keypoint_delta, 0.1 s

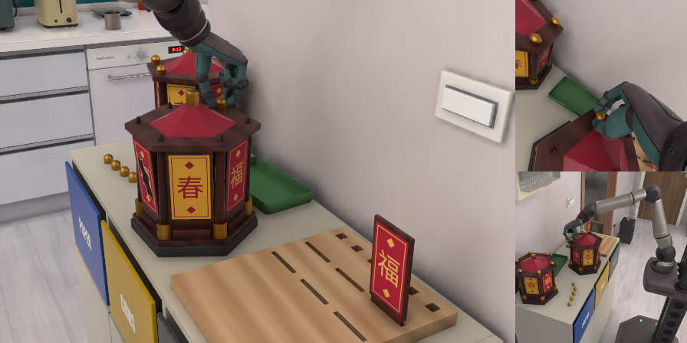R -63 332 1023, 0 100 0, 83 0 56, 13, tips 15 32 123, 24 58 125, 6 62 124, -10 40 64, -21 39 58. Base. Camera 1450, 1 42 91, 100 -2 0

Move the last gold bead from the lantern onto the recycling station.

R501499500510501507489501493t500508498i498494498m500499500r500500497l501501497 B500500500
